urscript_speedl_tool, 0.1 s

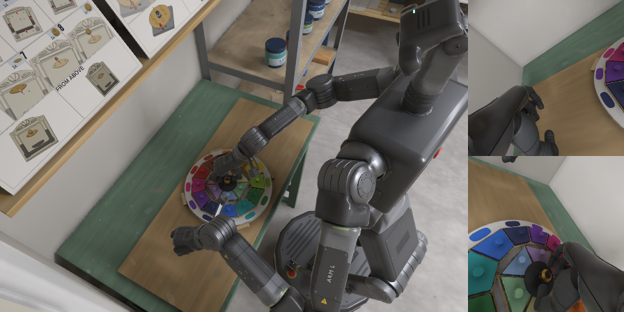R -84 996 591, 0 100 0, -99 0 -12, 21, tips 17 22 107, 17 71 108, 7 44 68, -10 40 60, -22 41 54. L -180 944 341, 0 100 0, 97 1 -25, 26, tips 16 -19 107, 16 -75 108, 7 -44 74, -10 -40 66, -22 -39 60. Base. Camera 1051, -5 82 57, 100 6 0

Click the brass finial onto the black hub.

speedl(in_tool([0.001, 0.002, -0.025, 0.00, 0.00, 0.00]), a=5) # right
rq_move(200) # right
set_thumb([0.000, 0.000, 0.000]) # right
set_index([0.000, 0.000, 0.000]) # right
set_middle([0.000, -0.011, 0.012]) # right
set_ring([0.000, 0.000, 0.000]) # right
set_little([0.000, 0.000, 0.000]) # right
speedl(in_tool([0.000, 0.000, 0.000, 0.00, 0.00, 0.00]), a=5) # left
rq_move(186) # left
set_thumb([0.000, 0.000, 0.000]) # left
set_index([0.000, 0.000, 0.000]) # left
set_middle([0.000, 0.000, 0.000]) # left
set_ring([0.000, 0.000, 0.000]) # left
set_little([0.000, 0.000, 0.000]) # left
set_base([0.000, 0.000, 0.00])
